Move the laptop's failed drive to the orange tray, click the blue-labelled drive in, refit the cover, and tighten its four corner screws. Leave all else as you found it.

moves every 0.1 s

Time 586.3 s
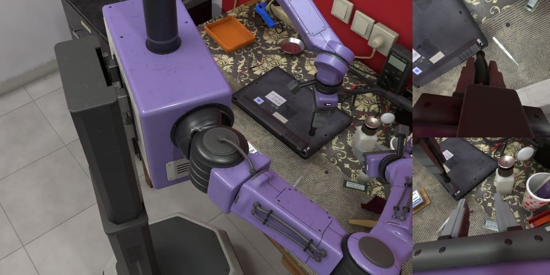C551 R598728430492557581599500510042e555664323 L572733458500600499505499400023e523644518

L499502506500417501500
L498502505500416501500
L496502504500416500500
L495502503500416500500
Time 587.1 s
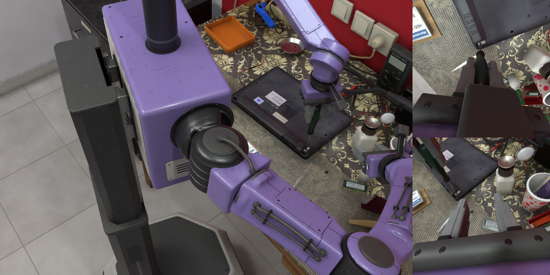C551 R598728430492558581599500510042e555664323 L570733460500600500599500514023e522647522

L495502498500415500500
L496502497500416500500
L497502496500416500500
L498502495500415500500
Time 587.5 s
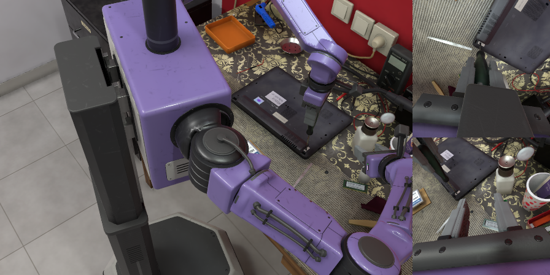C551 R598728430492557581599500510042e555664323 L568733460500600500551500586023e522649523

L499502495500415500500
L500502494500415500500
L502502495500415500500
L503503495500415500500
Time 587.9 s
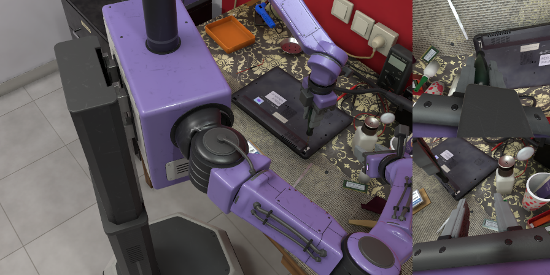C551 R598728430492557581599500510042e555664323 L568733458499600500454500589023e522653523

L504502496500415500500
L505503497500415500500
L506503498500416500500
L506503499500416500500
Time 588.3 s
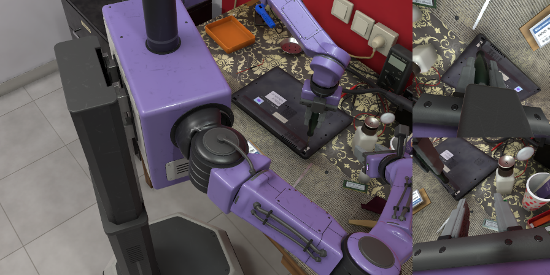C551 R598728430492557581599500510042e555664323 L569733457499600500405499530023e523657523

L506503501500415500500
L506503502500419500500
L505503502500440500500
L503503502500464500500
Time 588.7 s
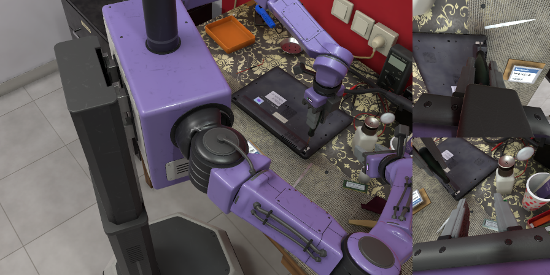C551 R598728430492557581599500510042e555664323 L571733457499600500420499440023e522662523

hold
hold
hold
hold
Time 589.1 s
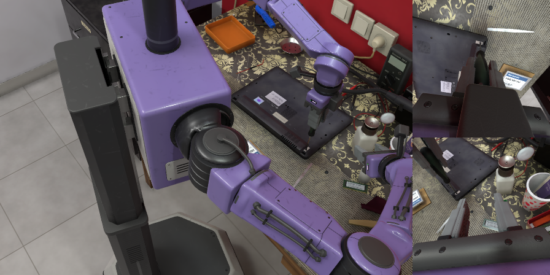C551 R598728430492557581599500510042e555664323 L571733457499600499429499429023e522663523

L500500500
L500498500500505499500
L499497500500525499500
L497497499500550499500
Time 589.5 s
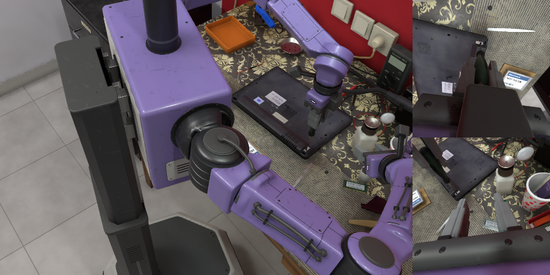C551 R598728430492558581599500510042e555664323 L571733457499600499425499434023e522662524

L495497499500569500500
L494499499500579500500
L494499501500582500500
L495500502500583500500
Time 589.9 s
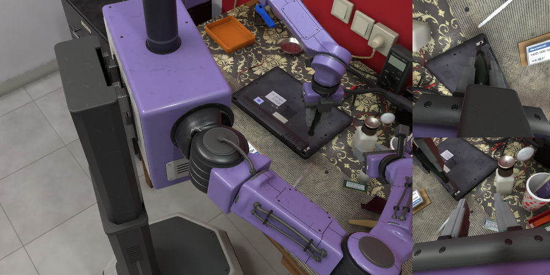C551 R598728430492557581599500510042e555664323 L569733457499600500400499504023e522658523

L495499503500584499500
L495500504500584500500
L497500505500584499500
L498500506500584500500
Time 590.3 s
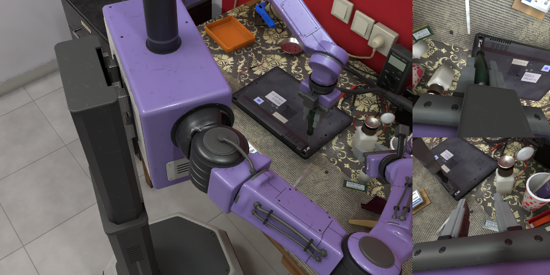C551 R598728430492557581599500510042e555664323 L568733458500600500440500580023e522653524

L499500506500584500500
L501499506500584500500
L502500505500584500500
L503499504499584500500
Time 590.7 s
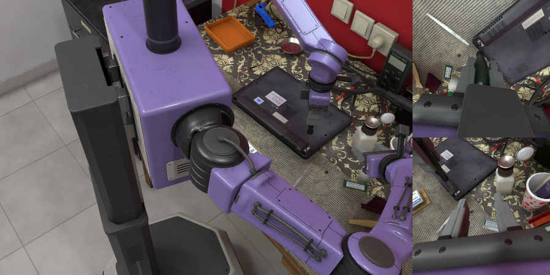C551 R598728430492558581599500510042e555664323 L568733459500600500525500597023e522649524

L504500504499584500500
L505499503499584499500
L505500502500585499500
L505500501500585499500
